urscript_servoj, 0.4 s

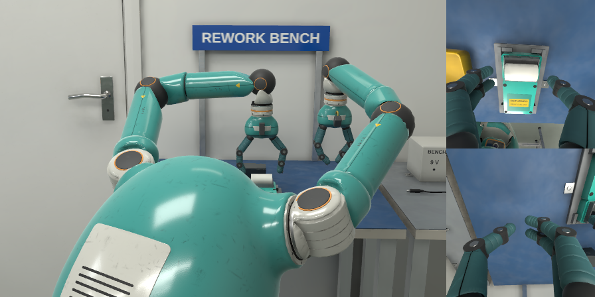R joints 149 41 -82 61 110 -104 -69, 603 -33 913, 1 1 -100, -55 84 0, 14, tips 0 -16 145, 12 15 147, -12 15 147. L joints 153 68 -89 102 -63 94 9, 504 131 880, 0 -1 -100, 54 -84 1, 84, tips 0 51 145, 12 -50 147, -12 -50 147. Torso joints 220. Base. Camera -773 -641 1309, 79 56 -24, 58 -82 0
servoj([2.6053, 0.7111, -1.4323, 1.0575, 1.9183, -1.8069, -1.1997]) # right
rq_move(226) # right
set_thumb([0.000, -0.016, 0.145]) # right
set_index([0.012, 0.015, 0.147]) # right
set_middle([-0.012, 0.015, 0.147]) # right
servoj([2.6648, 1.1833, -1.5574, 1.7729, -1.0941, 1.6405, 0.1531]) # left
rq_move(85) # left
set_thumb([0.000, 0.051, 0.145]) # left
set_index([0.012, -0.050, 0.147]) # left
set_middle([-0.012, -0.050, 0.147]) # left
set_torso([0.220])
set_base([0.000, 0.000, 0.0000])

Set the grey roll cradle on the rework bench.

rq_move(225) # right
set_thumb([0.000, -0.017, 0.145]) # right
servoj([2.6091, 1.1887, -1.5683, 1.8199, -1.1397, 1.5835, 0.1639]) # left
rq_move(145) # left
set_thumb([0.000, 0.039, 0.145]) # left
set_index([0.012, -0.033, 0.147]) # left
set_middle([-0.012, -0.033, 0.147]) # left
